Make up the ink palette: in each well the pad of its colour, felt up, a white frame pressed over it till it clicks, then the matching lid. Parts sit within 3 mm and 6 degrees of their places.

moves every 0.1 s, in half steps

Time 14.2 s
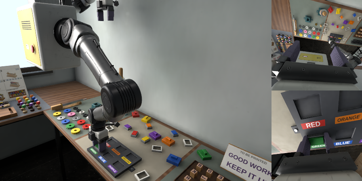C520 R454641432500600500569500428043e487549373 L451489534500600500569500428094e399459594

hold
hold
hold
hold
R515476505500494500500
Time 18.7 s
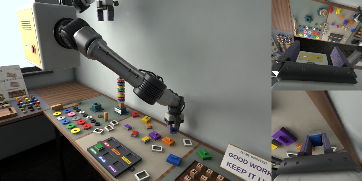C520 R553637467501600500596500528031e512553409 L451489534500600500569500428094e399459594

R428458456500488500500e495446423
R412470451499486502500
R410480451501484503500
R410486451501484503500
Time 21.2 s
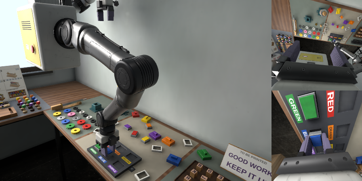C520 R468637418500600500573500569031e499531373 L451489534500600500569500428094e399459594

R501520498501498498500
R500520500
R500516500500500500511
hold
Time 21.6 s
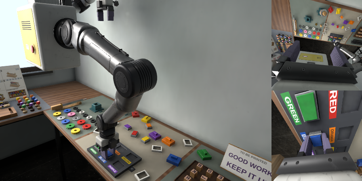C520 R468641418500600500572500569031e498534373 L451489534500600500569500428094e399459594

R500504500
hold
hold
hold
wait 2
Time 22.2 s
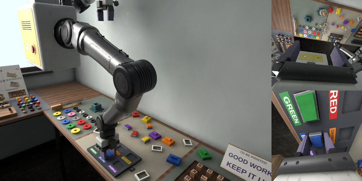C520 R468642418500600500572500569042e498534373 L451489534500600500569500428094e399459594

R505476513
R511452529500500500504
R520454557500502500500
R526468582
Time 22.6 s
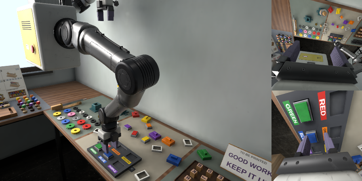C520 R470634424500600500573500569042e500531374 L451489533500600500569500428094e399459594

R528480598500502500500
R530488599500502500500
R531494597500502500500
R530498599e514560552
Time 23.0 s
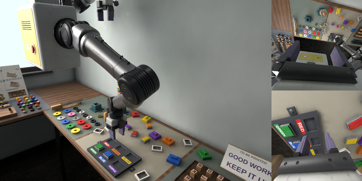C520 R477631446500600500574500568046e501542381 L451489534500600500569500428094e399459594

R531502602500502500500
R532504600
R531506597500502500500
R531508597
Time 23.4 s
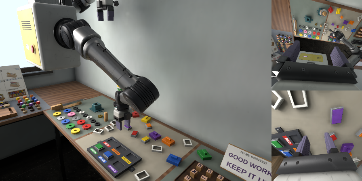C520 R483632468500600499574500567046e504556395 L451489534500600500569500428094e399459594

R528514589502502501500
R523520574
R514518542501502498500
R505514513
